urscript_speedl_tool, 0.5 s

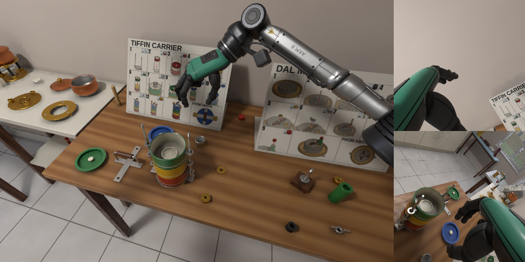R 2 307 411, -12 99 4, -98 -11 -17, 48, tips 15 16 124, 24 79 125, 7 80 125, -10 40 66, -22 39 59. L -296 14 464, 10 82 56, -15 57 -81, 96, tips 15 19 119, 21 -109 123, 4 -113 122, -12 -113 118, -28 -111 97. Base. Head 0 42. Camera 541, 0 72 70, 100 0 0

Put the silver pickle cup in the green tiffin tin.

speedl(in_tool([-0.038, -0.060, 0.143, -0.05, -0.06, 0.53]), a=5) # right
rq_move(121) # right
set_thumb([0.000, 0.000, 0.000]) # right
set_index([0.000, -0.002, 0.000]) # right
set_middle([-0.001, -0.002, 0.001]) # right
set_ring([0.000, 0.000, 0.002]) # right
set_little([0.000, 0.000, 0.000]) # right
speedl(in_tool([0.000, 0.000, 0.000, 0.00, 0.00, 0.00]), a=5) # left
rq_move(0) # left
set_thumb([0.000, 0.000, 0.000]) # left
set_index([0.000, 0.000, 0.000]) # left
set_middle([0.000, 0.000, 0.000]) # left
set_ring([0.000, 0.000, 0.000]) # left
set_little([0.000, 0.000, 0.000]) # left
set_base([0.000, 0.000, 0.000])
set_head([0.00, 0.00])
